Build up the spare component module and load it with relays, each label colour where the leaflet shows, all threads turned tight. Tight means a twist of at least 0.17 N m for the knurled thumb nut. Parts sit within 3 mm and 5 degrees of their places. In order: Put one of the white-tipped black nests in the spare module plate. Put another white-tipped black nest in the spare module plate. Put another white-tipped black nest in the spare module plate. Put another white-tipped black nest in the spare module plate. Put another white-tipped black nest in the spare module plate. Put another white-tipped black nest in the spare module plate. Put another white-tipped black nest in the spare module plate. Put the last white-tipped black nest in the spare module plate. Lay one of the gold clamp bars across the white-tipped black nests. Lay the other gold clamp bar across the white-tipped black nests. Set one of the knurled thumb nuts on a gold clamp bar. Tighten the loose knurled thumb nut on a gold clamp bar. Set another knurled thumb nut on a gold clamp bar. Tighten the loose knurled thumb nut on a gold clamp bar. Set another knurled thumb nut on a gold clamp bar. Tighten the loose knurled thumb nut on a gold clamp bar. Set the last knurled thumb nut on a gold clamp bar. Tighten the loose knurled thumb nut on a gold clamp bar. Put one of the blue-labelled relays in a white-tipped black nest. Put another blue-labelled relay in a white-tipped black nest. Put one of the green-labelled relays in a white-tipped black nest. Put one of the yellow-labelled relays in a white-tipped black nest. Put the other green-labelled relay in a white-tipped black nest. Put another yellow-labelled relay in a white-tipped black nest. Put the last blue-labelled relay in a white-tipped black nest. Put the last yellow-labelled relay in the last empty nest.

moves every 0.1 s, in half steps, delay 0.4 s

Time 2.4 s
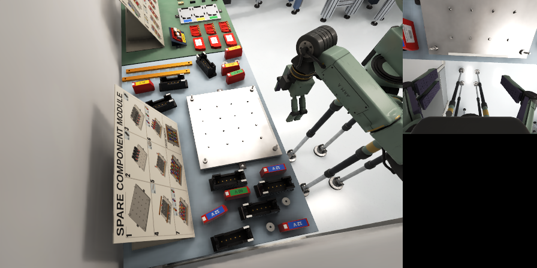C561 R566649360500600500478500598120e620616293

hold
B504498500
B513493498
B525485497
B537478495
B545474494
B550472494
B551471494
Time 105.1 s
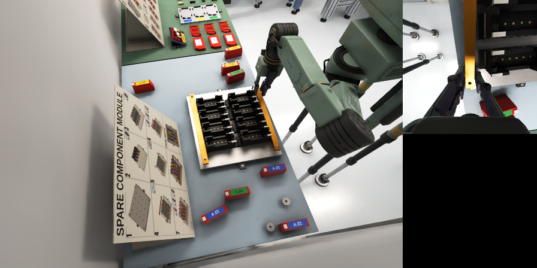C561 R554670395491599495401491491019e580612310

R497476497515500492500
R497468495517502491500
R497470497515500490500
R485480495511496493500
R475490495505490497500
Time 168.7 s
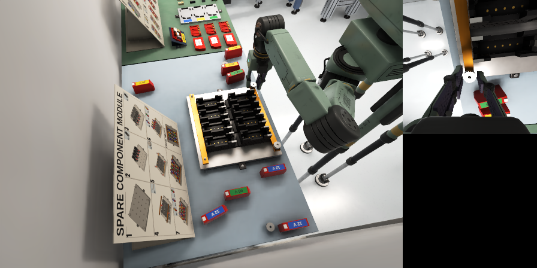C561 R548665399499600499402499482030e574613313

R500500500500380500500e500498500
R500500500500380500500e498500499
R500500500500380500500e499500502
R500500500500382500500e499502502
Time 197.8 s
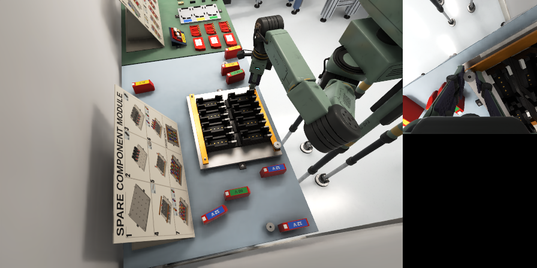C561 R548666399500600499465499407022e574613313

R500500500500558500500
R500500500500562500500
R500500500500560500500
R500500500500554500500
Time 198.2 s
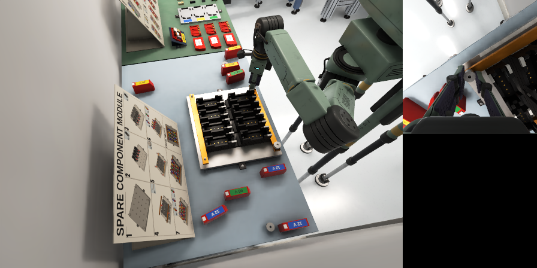C561 R548666399500600499457499410022e574613313

R500500500500548500490e492516500
R500500500500546500500e502498499
R500500500500548500500
R500500500500550500500e494512500
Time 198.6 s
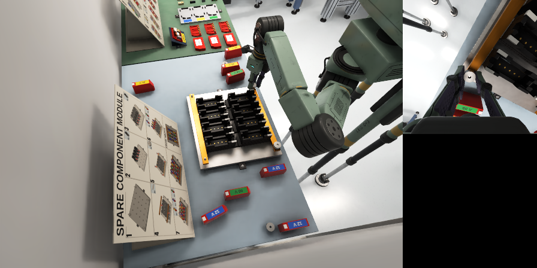C561 R548666399500600499421499438022e569621313

R500500500500550500500e504492499
R500500500500548500500
R499500498500538500500e498506501
hold
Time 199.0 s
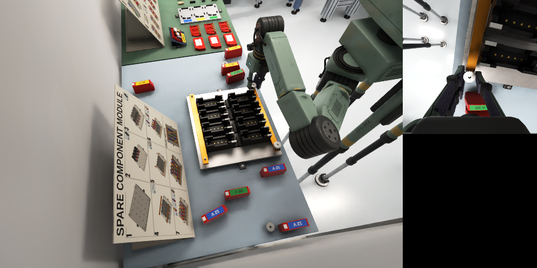C561 R548666399500600500405499469022e568623313

R499500498498506499500
hold
hold
R499500498500520500500e511484499
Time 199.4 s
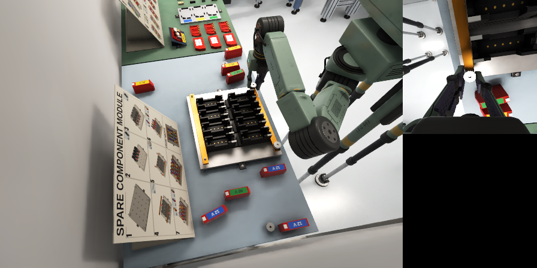C561 R548666399500600500400500498022e568624313

R499500498500540500500e509488498
R499500498499548502500
R499500498499546502500e498506499
R497500497498530499500
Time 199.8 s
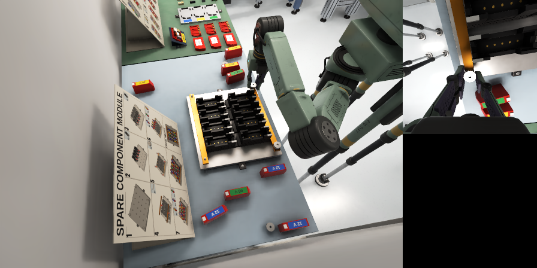C561 R548666399500600500400500501022e568623313

R497500497498514499500
hold
hold
R498500499499502502510
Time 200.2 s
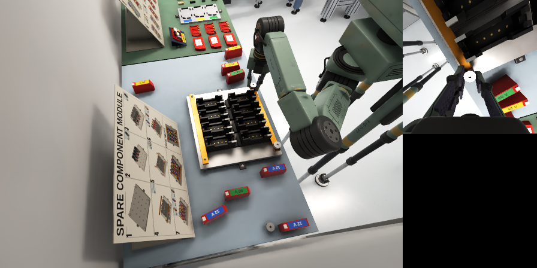C561 R548666399500600501405500531022e569623313

R498502499499502502508
hold
hold
hold
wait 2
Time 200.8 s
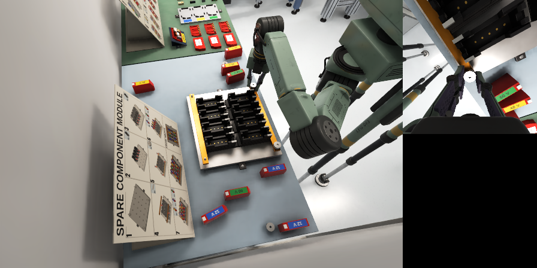C561 R548666399500600500406500534022e569623313

hold
hold
hold
R500502500
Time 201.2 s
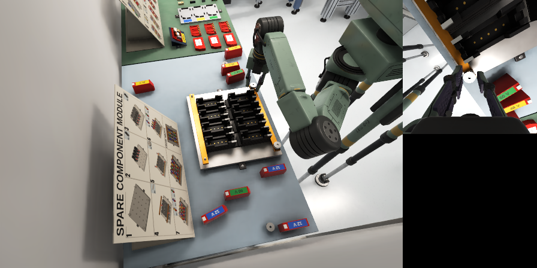C561 R548666399500600500406500534031e569623313

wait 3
R500468500500500500504
R496438507500498500500
R480436534500488500500
R462452564500478500500
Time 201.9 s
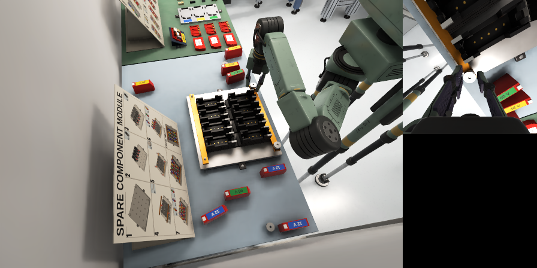C561 R548666399500600500406500534031e569623313

R447476587500470500500
R442494598500464500500e430472588
R440500603500462500500e428486595
R441504601501464502500e434498597
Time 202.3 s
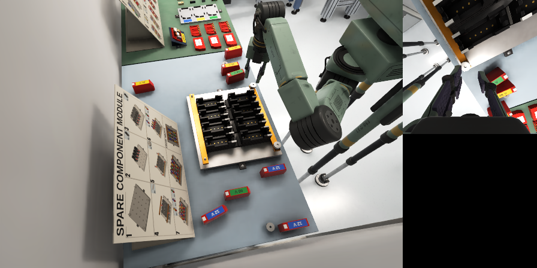C561 R545655404500600500404500528035e567617316

R441508599501464502500e436512596
R446516592501468502500e451508588
R462532564501478502500e470508558
R482542532501488502500
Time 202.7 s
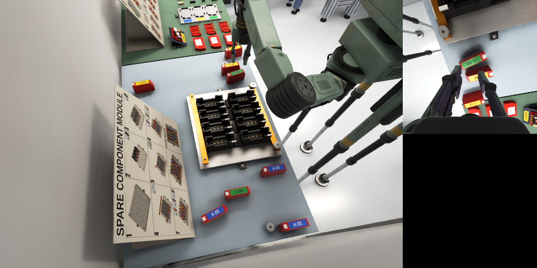C561 R532653425501600499400501503035e553608336

R492530512
hold
hold
hold
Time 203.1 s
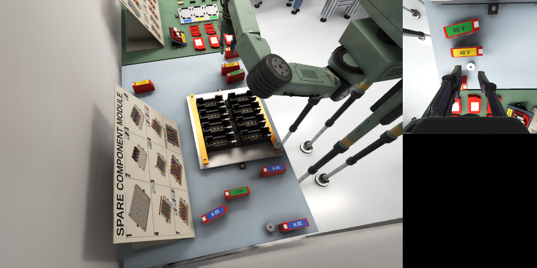C561 R523658441500600499402500483035e542610354

hold
R499520498
R501540498
R501554498502500499500
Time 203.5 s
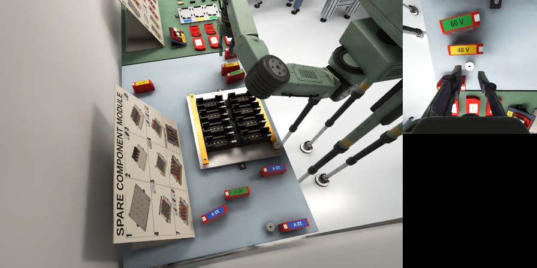C561 R522661442500600500402500482035e541611355

R500556500
R500550500500500500500
R500538500
R500520500
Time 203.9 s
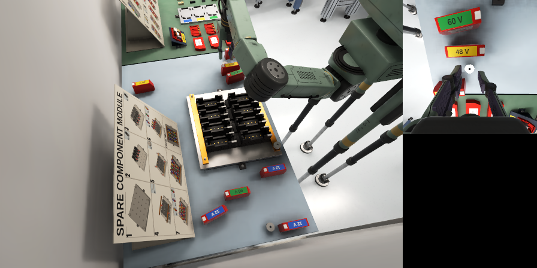C561 R522666442500600500402500482035e541613354

hold
hold
R500500500500500500481
hold
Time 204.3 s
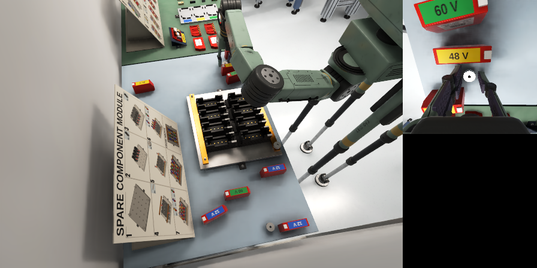C561 R522676442500600500402500482035e539618353

hold
hold
hold
hold
R500498500500500500492
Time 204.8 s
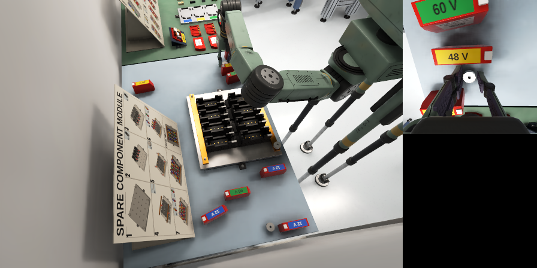C561 R522677442500600500402500482027e539619353

hold
hold
hold
hold
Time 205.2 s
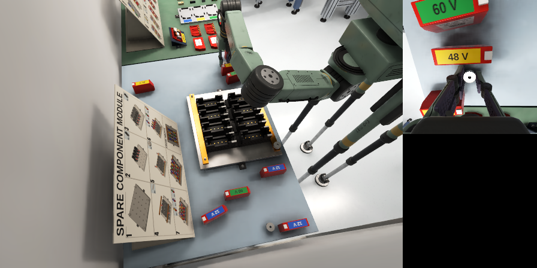C561 R522677442500600500402500482022e539619353

hold
R500466500
R501430498
R500410487
R495414469500498500500
R484444433500494500500
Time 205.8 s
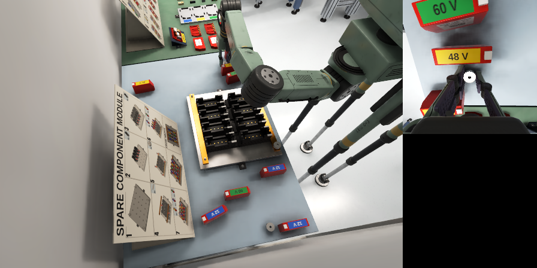C561 R522676442500600500402500482022e539618353

R479476396498490499500
R476492378499490498500
R474494378501490498500
R474496376498490499500
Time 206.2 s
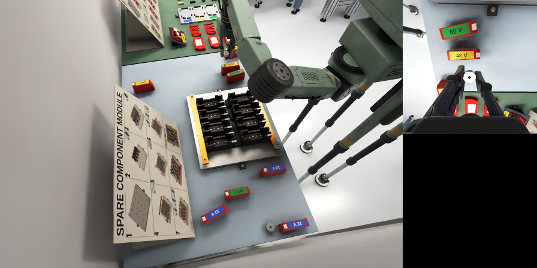C561 R521657437499600501402499480022e543611351

R474496376498488499500
R474496378498488499500
R474496378498490499500
R474496378498490501500
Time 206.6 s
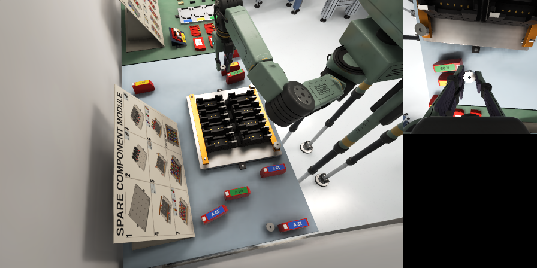C561 R516655410500600501404500473022e553613332

R474496376498490501500
R474498376500490500500e558490465
R476496378500488500500e554484474
R474494376498488501500
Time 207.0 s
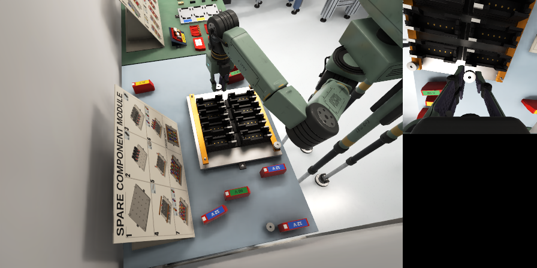C561 R510654383500600501406500465022e565617318

R474496376498490501500
R474496378498490499500
R474498382500490500500
R477510389498490501500
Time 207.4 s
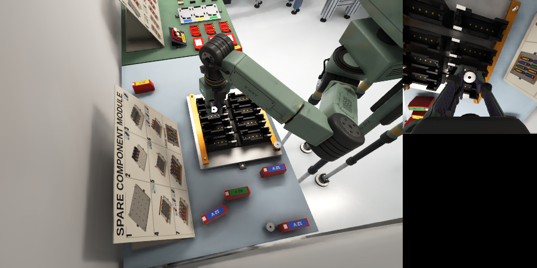C561 R505653355500600501410500457022e577617310

R478524404498492501500
R487536446
R494542479498498499500e508508494
R497528497e507498498
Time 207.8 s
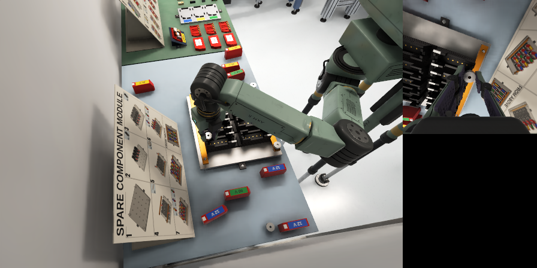C561 R499652329500600501413501450022e582619306

hold
hold
hold
hold
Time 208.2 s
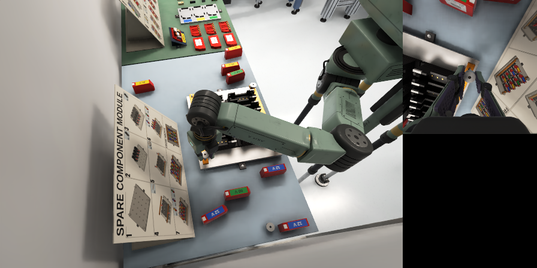C561 R497660318500600500415500448022e583622305

R500502500499500502500
R500504500
R500510500
R500514500
R500518500
R500518500
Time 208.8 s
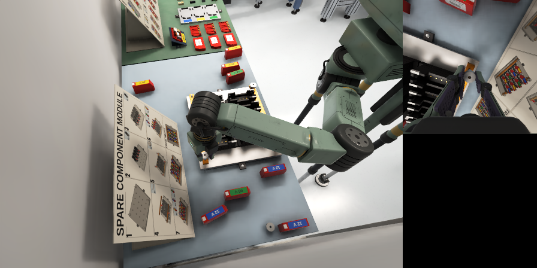C561 R497661318500600500415500448022e584622304

R500514500
hold
R498500501501500502500
hold
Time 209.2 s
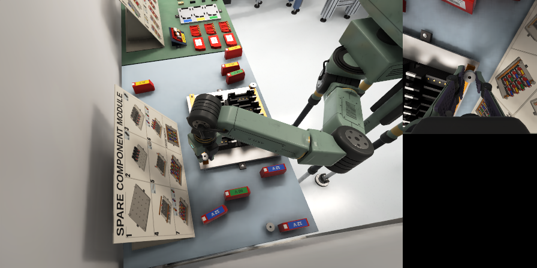C561 R497663318499600500415499448022e584623304

hold
R500500500499546502500
R500502500499594502500e501506498
R500502500499612502500e504492501
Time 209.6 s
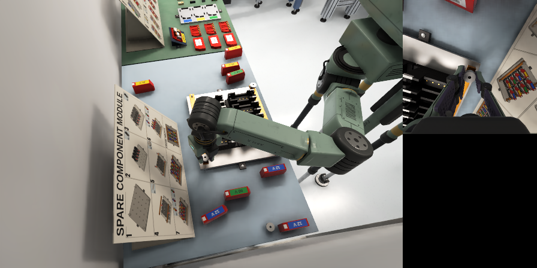C561 R497665318500600500415500448022e584624304

R500502500499612502500
R500502500499610502500
R500502500499614502500e499506498
R500502500499614502500e504490501
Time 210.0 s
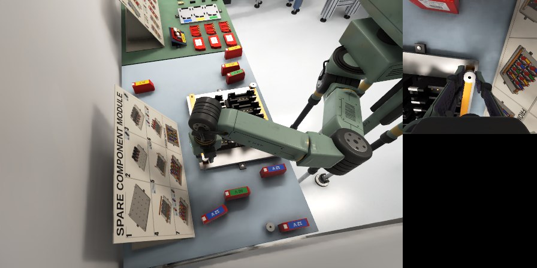C561 R497665318499600501402500480022e584625303

R500502500499612502500
R500502500499612502500
R500502500499606502500
R498502499499564502500
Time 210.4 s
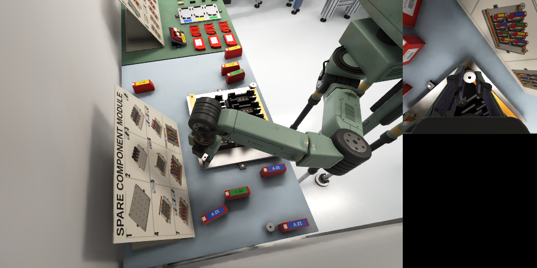C561 R497665318500600501421499561022e584625303

R498502499500522500510
R498502499500502500508
hold
hold
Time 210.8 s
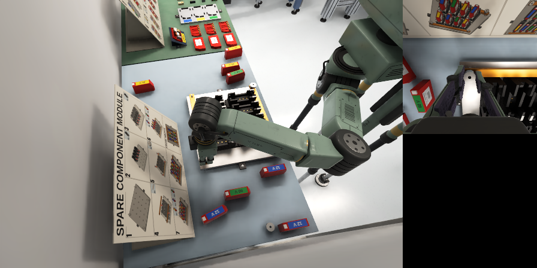C561 R498665318500600501491499600022e584626303

R500498500500492500500
R500498500500454500500
R500498500500410500500
R500498500500390500500
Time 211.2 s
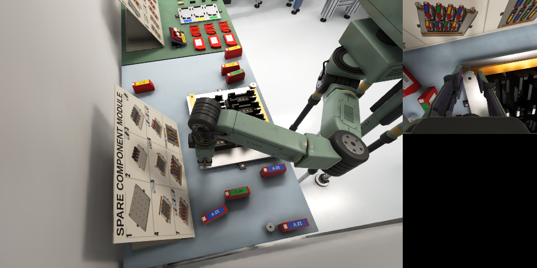C561 R497666318500600501501499600030e584627303

R500500500500388500500
R500500500502386501500
R501498498502390501500e507474504
R500498500502388501500
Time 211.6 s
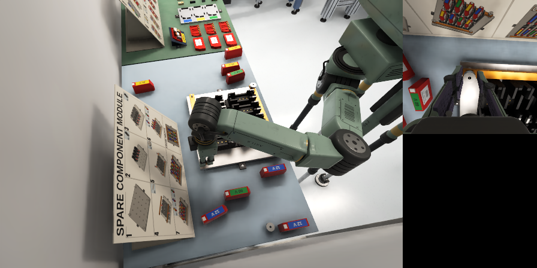C561 R497665318499600501467499594030e584625303

R502498501501388498500
R500498500501388498500
R500498500500396500490
R500498500502434501500
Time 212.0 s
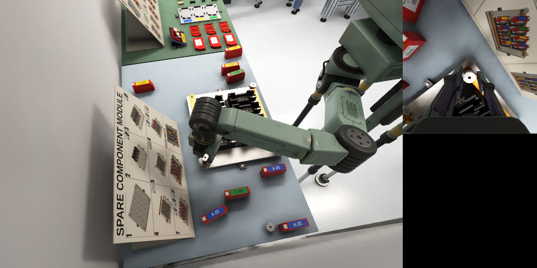C561 R497665318499600501407499537030e586621304

R501500498502478501500
hold
hold
hold
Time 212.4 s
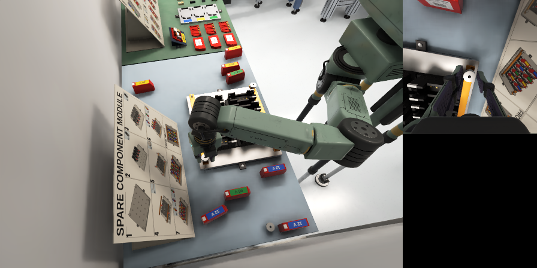C561 R497665318499600500410499456029e586615306

R500500500498508499497
R500500500498548501497
R500500500499590502500
R498500499500606500500
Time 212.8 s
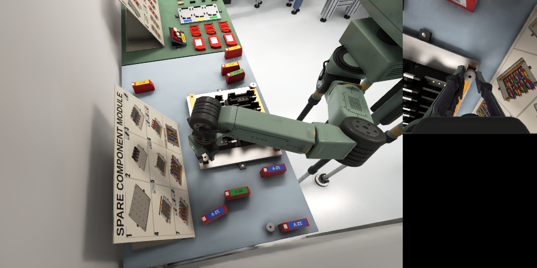C561 R497665318499600501415500447023e587615306

R498500499500612500500
R498500499499612502500
R498500499499612502500
R498500499499612502497
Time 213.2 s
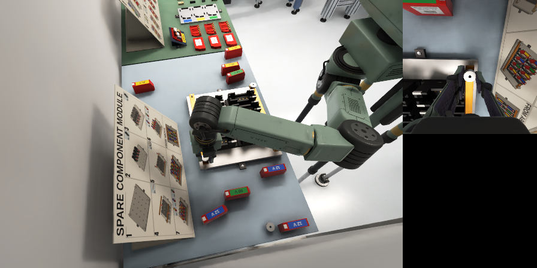C561 R498665318499600501400499491023e586617305

R498500499499612502497
R498500499499612502497
R498500499499606502497
R498500501499566502500
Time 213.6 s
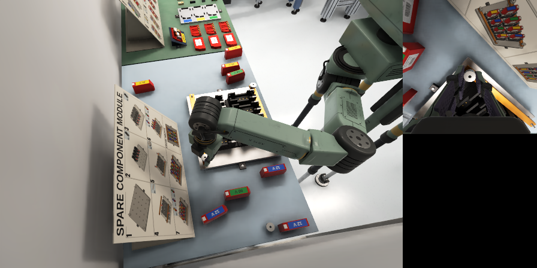C561 R498665318500600501428499569022e585622304

R498500501499524502507
hold
hold
hold
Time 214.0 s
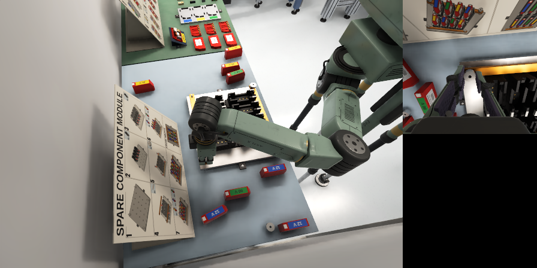C561 R498665318500600501497499600022e584626303

R500500500500492500500
R500500500500452500500
R500500500501410498500
R500500500501392498500
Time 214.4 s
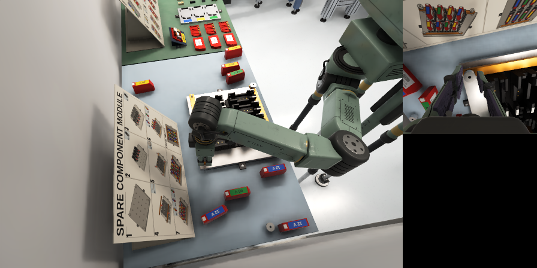C561 R497665318499600501502499600030e584627303

R500500500500390500500
R500500500502386501500e512476503
R500500500502388501500
R500500500500388500500
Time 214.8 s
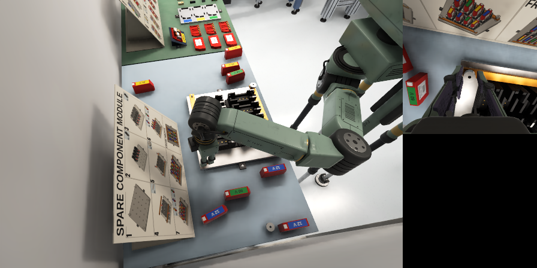C561 R497665318500600501458499591030e584625303

R501500498500390500500
R500500500502386501500
R500500500502394501500
R500500500500436500500
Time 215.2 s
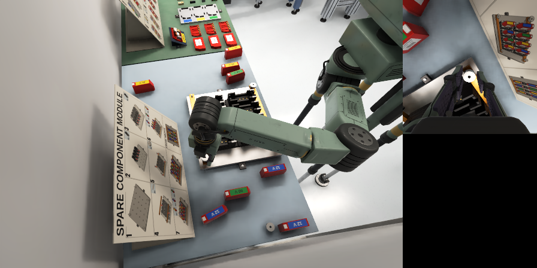C561 R497665318499600501404499527030e586620304

R501500498500476500500
hold
hold
R499500502500502500490
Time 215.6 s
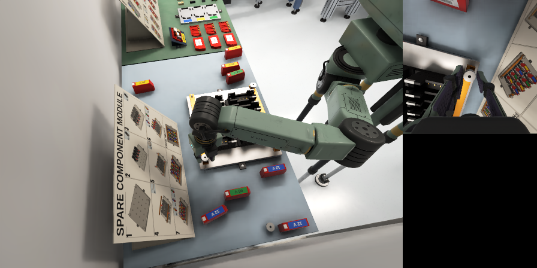C561 R497665318499600500413499451030e587616305

hold
hold
hold
hold
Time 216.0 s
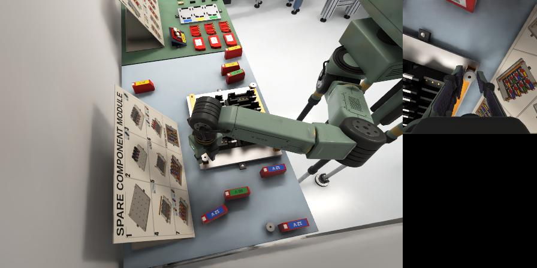C561 R497665318499600500415499447030e587615306

hold
R500498500500508500496
R500500500500546500500
R500500500500590500500
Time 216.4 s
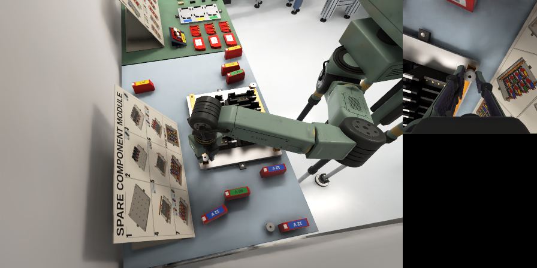C561 R497665318499600500415499448023e587615306

R500500500498610499500
R500500500500612500500
R500500500500610500500
R500500500499612502500
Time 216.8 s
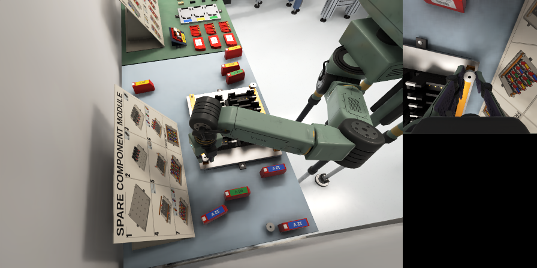C561 R497665318499600501405499469022e587616305

R500500500499612502500
R500500500499614502500
R500500500498612499500
R498500499498604499500
